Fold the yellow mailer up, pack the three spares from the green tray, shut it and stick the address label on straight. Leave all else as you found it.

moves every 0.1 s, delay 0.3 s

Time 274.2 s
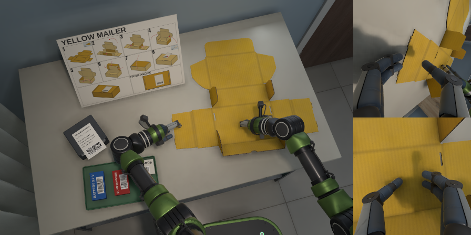C570 R578831365505590544599491507040t500471645i512528647m488528646e627768264 L500828355555575538567434534040t500529645i512473646m488472646e503762265

L501500503499500507500
L503501505498499513500
L505501507497498518500
Rt500483502 L506501507496497520500
L506501508496497521500
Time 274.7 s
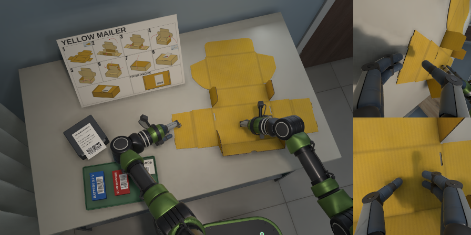C570 R578831365505590544599491507040t500470645i512528647m488528646e627768264 L499829356552577537569436534040t500529645i512473646m488472646e504763264

L506501508497497520500
L505503506497497516500
Rt500484503 L504505504497498511500
L504505502
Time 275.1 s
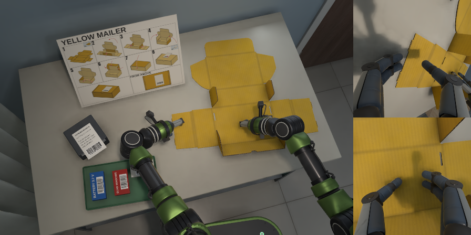C570 R578831365505590544599491507041t500470645i512528647m488528646e627768264 L501829358533587535580454538040t500529645i512473646m488472646e510765260

L504503502
L506502501
L507502501m500498501
Rt500484502 L507502501
